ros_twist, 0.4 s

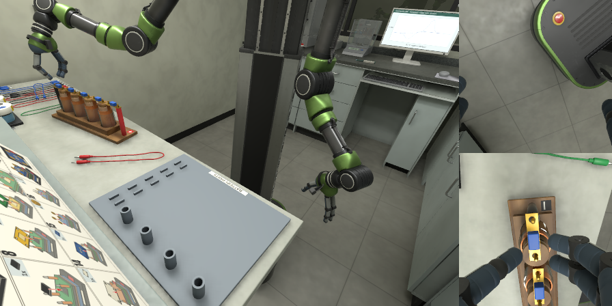R 266 -789 1033, -4 -1 -100, -99 12 4, 25, tips 0 -21 145, 12 20 146, -12 20 147. L 166 315 674, -11 -10 -99, -69 -71 15, 126, tips 0 75 145, 12 -74 147, -12 -74 147. Base. Camera 915 192 1337, -79 -26 -56, -35 93 6

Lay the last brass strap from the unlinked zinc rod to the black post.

right_twist: {linear: {x: -0.047, y: 0.007, z: 0.183}, angular: {x: 0.02, y: -0.07, z: 0.00}}
right_gripper: {position: 0.059}
right_thumb: {thumb_x: 0.000, thumb_y: -0.051, thumb_z: 0.000}
right_index: {index_x: 0.000, index_y: 0.049, index_z: 0.000}
right_middle: {middle_x: 0.000, middle_y: 0.050, middle_z: 0.000}
left_twist: {linear: {x: 0.000, y: 0.000, z: 0.000}, angular: {x: 0.00, y: 0.00, z: 0.00}}
left_gripper: {position: 0.126}
left_thumb: {thumb_x: 0.000, thumb_y: 0.000, thumb_z: 0.000}
left_index: {index_x: 0.000, index_y: 0.000, index_z: 0.000}
left_middle: {middle_x: 0.000, middle_y: 0.000, middle_z: 0.000}
cmd_vel: {linear: {x: 0.000, y: 0.000}, angular: {z: 0.000}}
